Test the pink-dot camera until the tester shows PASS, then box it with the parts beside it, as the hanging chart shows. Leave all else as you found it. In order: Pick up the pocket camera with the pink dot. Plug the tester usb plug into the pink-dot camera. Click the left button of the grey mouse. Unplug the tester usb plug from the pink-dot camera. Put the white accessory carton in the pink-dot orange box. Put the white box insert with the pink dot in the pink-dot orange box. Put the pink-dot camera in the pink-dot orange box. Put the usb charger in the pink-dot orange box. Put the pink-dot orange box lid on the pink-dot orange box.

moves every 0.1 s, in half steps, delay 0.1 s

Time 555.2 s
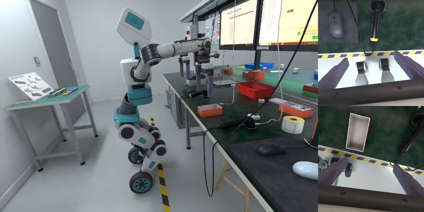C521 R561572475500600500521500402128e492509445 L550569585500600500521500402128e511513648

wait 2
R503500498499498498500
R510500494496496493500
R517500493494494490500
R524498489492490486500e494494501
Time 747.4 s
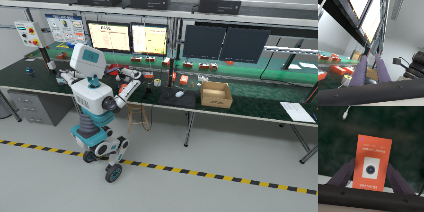C540 R413754617496598521599506489082e464675547 L395707650592464515494449414022e263712618

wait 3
R500502500
R500504500
R500506500
R500506500
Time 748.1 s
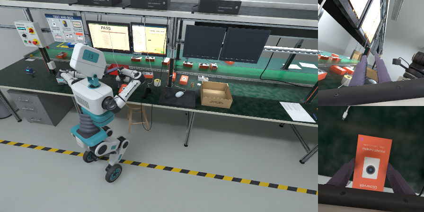C540 R413754617496598521599506489082e464676547 L395707650592464515494449414022e263712618

R499504501
R497502506
R497504506
R499506501499500499500
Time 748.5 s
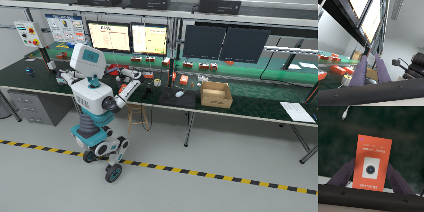C540 R413755617496598521599506489082e464676547 L395707650592464515494449414022e263712618

R500506500497500497500
R499504501496500496500
R499504501
R497506500499500496500
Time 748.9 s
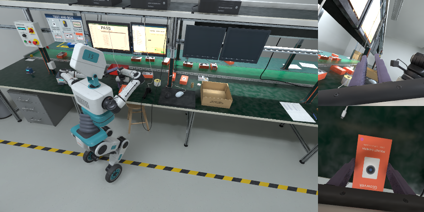C540 R412757618498598519599504489082e462677549 L395707650592464515494449414022e263712618

R499508499497500494500
R501508499
R501508499499500499500
R500510500
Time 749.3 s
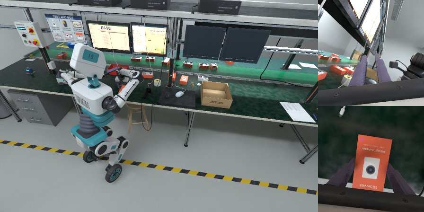C540 R412758618502598518599500489082e460677551 L395707650592464515494449414022e263712618

R500512500
R500512500
R500510500
R500510500
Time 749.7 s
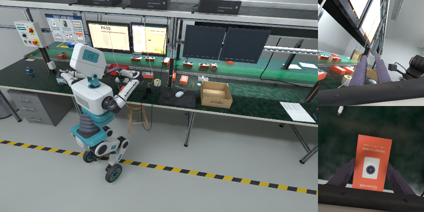C540 R412761618502598518599500489082e460678551 L395707650592464515494449414022e263712618

R500510500
R500510500
R500510500
R500510500
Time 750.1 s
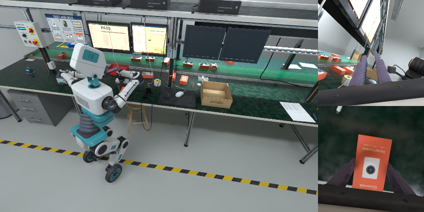C540 R412763618502598518599500489082e461679552 L395707650592464515494449414022e263712618

R500510500
R499510499
R499510499
R500508500
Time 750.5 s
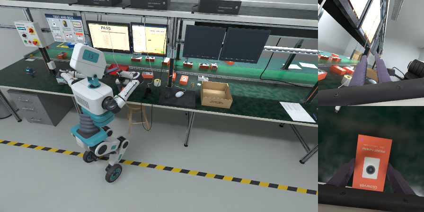C540 R412765617502598518599500489082e461680552 L395707650592464515494449414022e263712618

R501506501
R501506501
hold
R500502500
